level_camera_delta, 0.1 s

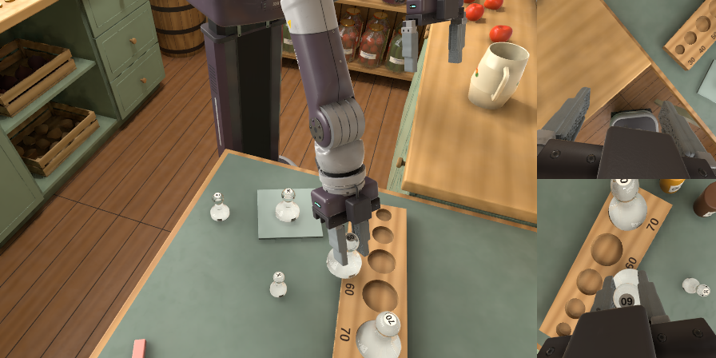R 138 558 363, 18 91 -37, -90 0 -44, 31. L 331 411 714, 14 91 -40, -94 0 -33, 94. Camera 657, 0 73 69, 100 0 0

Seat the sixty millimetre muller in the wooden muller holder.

R540498470499496499469 L500499500
